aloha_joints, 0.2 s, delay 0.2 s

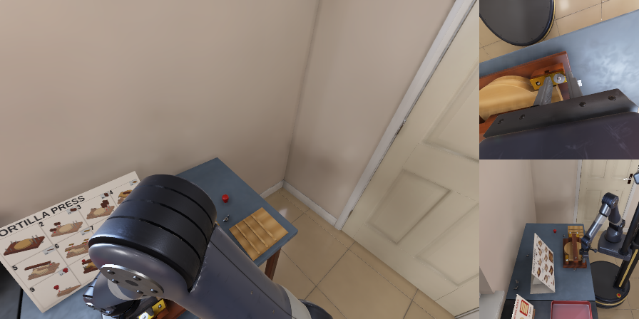R joints -64 39 101 0 41 40, 236 360 887, 0 0 -100, -40 92 0, 30. Torso joints 527. Base. Camera 24 134 1566, 76 -20 -61, -25 -97 0
[-1.114, 0.675, 1.758, 0.001, 0.709, 0.705, 0.27, 0.527, 0.000, 0.000, 0.000]

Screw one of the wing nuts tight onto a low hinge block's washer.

[-1.037, 0.557, 1.805, 0.000, 0.781, 0.487, 0.27, 0.527, 0.000, 0.000, 0.000]
